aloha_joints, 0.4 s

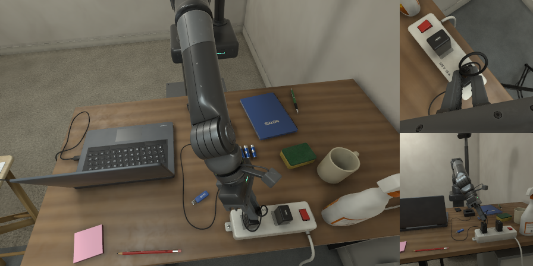R joints 3 63 6 49 26 45 -84, 923 75 122, 43 39 -82, 87 -43 25, 15. Camera 1048 -45 632, -59 2 -81, 10 99 -4
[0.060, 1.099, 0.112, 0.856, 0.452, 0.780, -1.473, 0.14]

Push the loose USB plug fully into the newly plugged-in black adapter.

[0.105, 1.169, 0.163, 0.744, 0.498, 0.912, -1.450, 0.00]
